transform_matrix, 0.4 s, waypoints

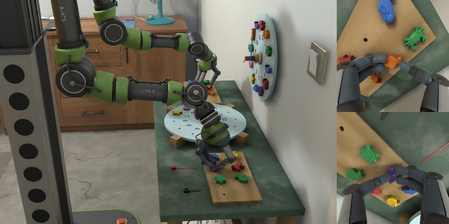R 487 -288 23, 5 -5 -100, -75 66 -7, 8, tips 0 -12 130, 12 13 131, -12 13 131. L 563 345 22, 6 4 -100, 80 59 7, 26, tips 0 21 129, 12 -20 131, -12 -24 131. Base. Camera 277 -1315 728, 6 89 -44, 100 -7 -1
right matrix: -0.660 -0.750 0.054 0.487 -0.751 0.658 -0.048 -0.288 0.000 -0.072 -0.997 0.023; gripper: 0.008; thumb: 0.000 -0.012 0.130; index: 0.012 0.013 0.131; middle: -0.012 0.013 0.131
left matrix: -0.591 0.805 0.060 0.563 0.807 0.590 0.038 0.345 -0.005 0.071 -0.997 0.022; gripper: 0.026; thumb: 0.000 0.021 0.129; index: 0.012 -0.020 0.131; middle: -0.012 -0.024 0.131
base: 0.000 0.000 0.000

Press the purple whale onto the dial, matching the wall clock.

right matrix: -0.629 -0.776 0.054 0.491 -0.778 0.627 -0.045 -0.273 0.001 -0.071 -0.997 0.050; gripper: 0.000; thumb: 0.000 -0.005 0.125; index: 0.012 0.005 0.128; middle: -0.012 0.006 0.128
left matrix: -0.812 0.582 0.044 0.563 0.584 0.810 0.053 0.346 -0.005 0.069 -0.998 0.022; gripper: 0.011; thumb: 0.000 0.013 0.125; index: 0.012 -0.014 0.128; middle: -0.012 -0.015 0.128
